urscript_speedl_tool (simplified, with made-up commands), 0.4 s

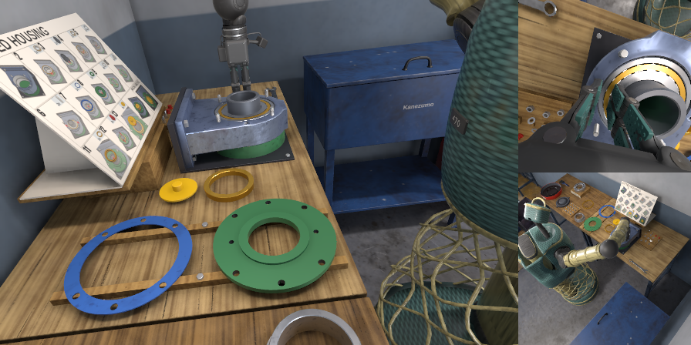R -76 297 860, 0 100 1, 8 1 -100, 20. Base. Camera 1266, -5 55 83, 100 9 0

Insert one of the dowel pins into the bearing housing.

speedl(in_tool([0.001, -0.001, -0.025, 0.00, 0.00, 0.00]), a=5)
rq_move(210)
set_base([0.000, 0.000, 0.000])
